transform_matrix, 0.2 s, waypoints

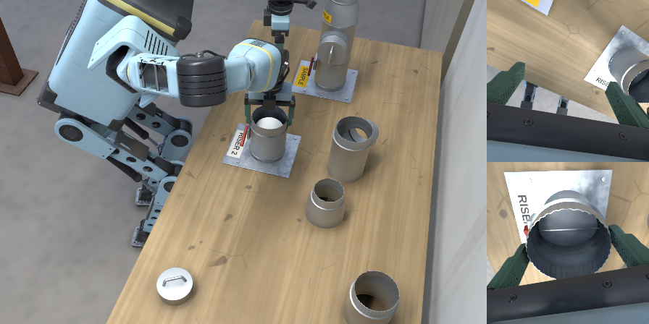R 434 -235 131, 1 0 -100, 100 -6 1, 105. L 457 -43 236, 0 0 -100, 0 -100 0, 110. Base. Camera 380 -1272 1160, -1 65 -76, 100 2 1
right matrix: 0.058 0.998 0.013 0.434 0.998 -0.058 -0.002 -0.235 -0.001 0.013 -1.000 0.131; gripper: 0.105
left matrix: 1.000 0.000 0.000 0.457 0.000 -1.000 0.000 -0.043 0.000 0.000 -1.000 0.236; gripper: 0.110
base: 0.000 0.000 0.000

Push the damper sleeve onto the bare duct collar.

right matrix: 0.058 0.998 0.011 0.434 0.998 -0.058 -0.003 -0.235 -0.002 0.012 -1.000 0.131; gripper: 0.110
left matrix: 1.000 0.000 0.000 0.457 0.000 -1.000 0.000 -0.042 0.000 0.000 -1.000 0.236
